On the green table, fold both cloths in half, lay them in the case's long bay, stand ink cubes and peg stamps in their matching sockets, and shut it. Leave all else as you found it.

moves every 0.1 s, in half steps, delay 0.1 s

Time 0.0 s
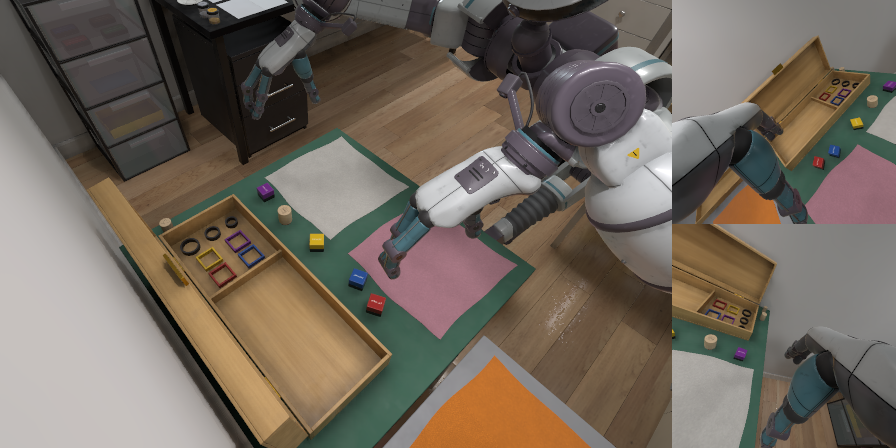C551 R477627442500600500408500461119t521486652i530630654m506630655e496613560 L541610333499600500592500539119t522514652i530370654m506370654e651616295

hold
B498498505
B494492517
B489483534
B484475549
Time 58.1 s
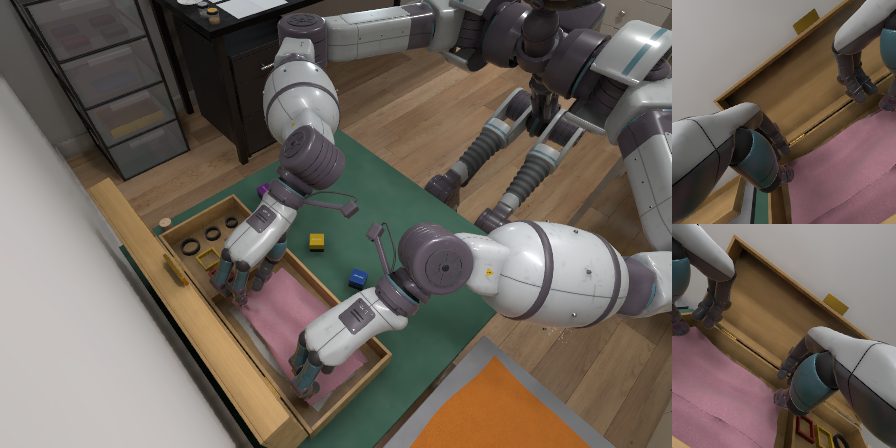C551 R469646336477595478436468431021t522536654i530579656m506577654e486611482 L500646301475595479575532557021t521463653i530421655m506422654e649622328

R563480561502512496500e491486531 L595470548504502496500e582486491
R548496554504522493500e497490514 L605480527509504492500e592484493
R536504543506528492500e502492496 L609484510509506489500e593482497
R527506538505532490500e505492487 L610484500510506488500e593482500
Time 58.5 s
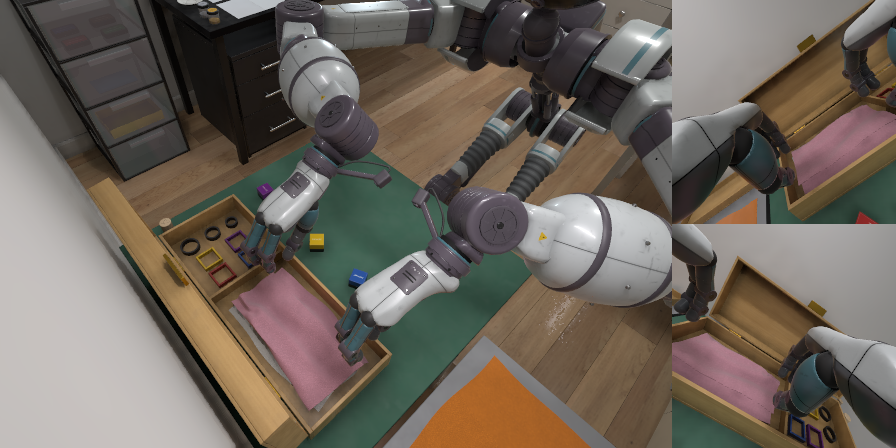C551 R481641349477595479429469436026t522535654i530581655m506581654e484608489 L519639310477595481577530557027t521465653i530419655m506418655e666619326

R524506538505532490500e506492483 L610482498510504488500e592482504
R526506539506534492500e506494480 L612482496510504488500e592482510
R524506537506534492500e508494479 L612480499510506488500
R526506536506534492500 L613482498510506488500
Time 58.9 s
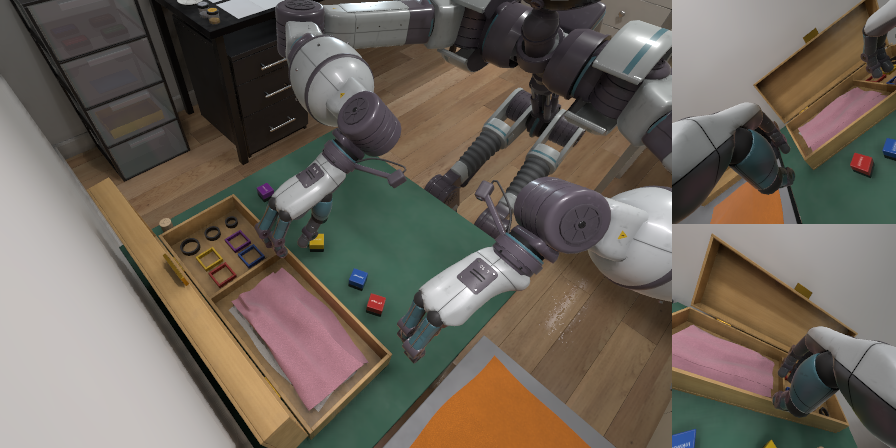C551 R486642357479597486415475453026t522534654i530581655m506581654e484606486 L542635310483598487580521556027t521465653i530419655m506418655e685616327

R524508537506534492500 L612484496510506488500
R524506537505534490500 L610482498510504488500
R524508537506532489500e506498483 L610482498510504488500
R524506537506532492500e509478480 L609482499510506488500
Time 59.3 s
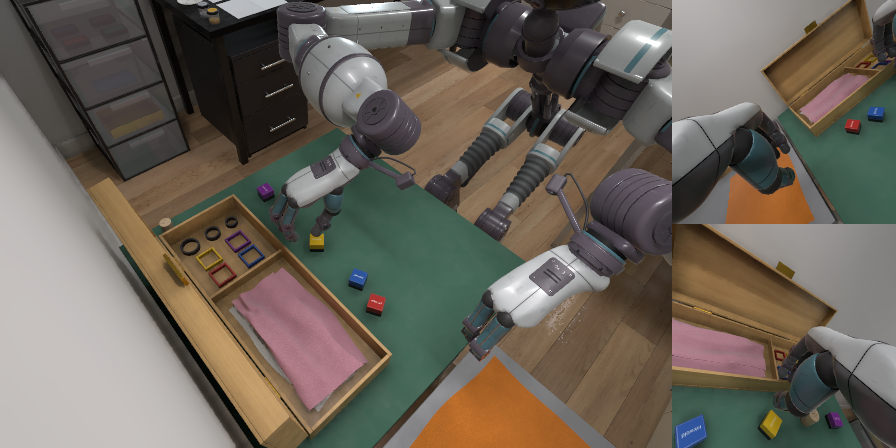C551 R491643365483598492405482474026t522534654i530581655m506581654e485607483 L565632310491599493584512554027t521465653i530419655m506418655e704613331

R523506536506532492500e509468483 L605482497510506488500
R519504529504526493500e506468492 L586486498507504490500
R511504520504518496500e506476492 L561492498506502492500
R505504511503510497500e504486493 L533496500
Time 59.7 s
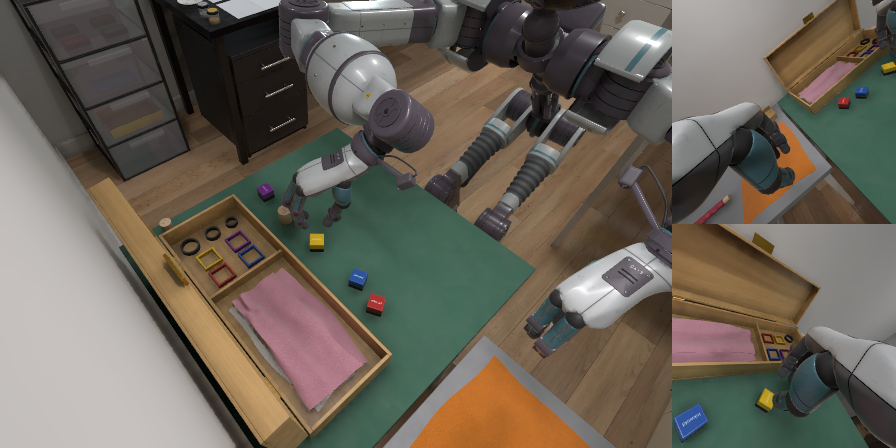C551 R496644372488599497401488494026t522534654i530581655m506581654e487602481 L587629310497600499586503551027t521465653i530419655m506418655e719612336

hold
hold
hold
hold
